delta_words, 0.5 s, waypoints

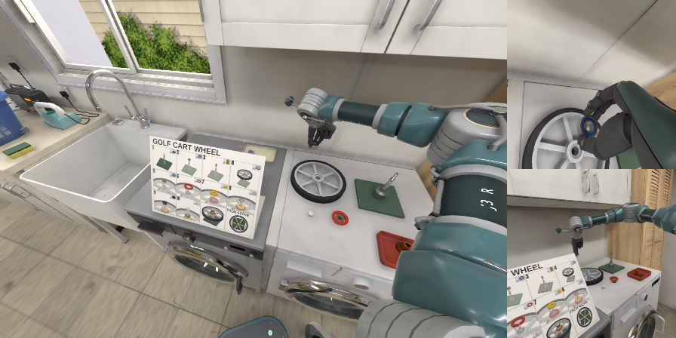R 245 410 563, 3 100 2, 76 -3 65, 28, tips 16 25 124, 23 66 125, 6 69 125, -10 43 56, -22 42 51. Base. Camera 1452, 0 71 71, 100 1 0

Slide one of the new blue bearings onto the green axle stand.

R left 11 down 1 away 5 tipaway 0 close 15t500512497i499494498m500495499r500499500l501500500 B478476449
